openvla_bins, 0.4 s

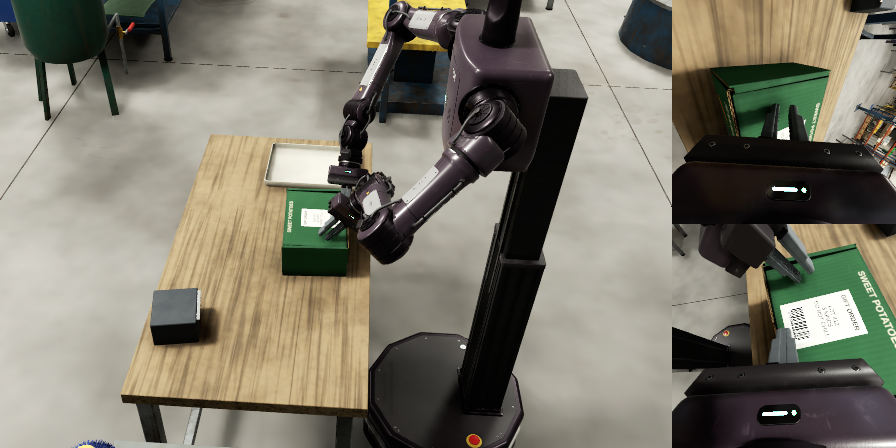R 22 -38 1932, -13 99 -8, -99 -12 8, 0. L -27 25 1849, -65 56 52, -76 -52 -39, 13. Base. Camera 1332, 3 -76 -65

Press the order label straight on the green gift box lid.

120 94 117 128 128 127 93 127 111 91 128 128 128 117 128 128 128
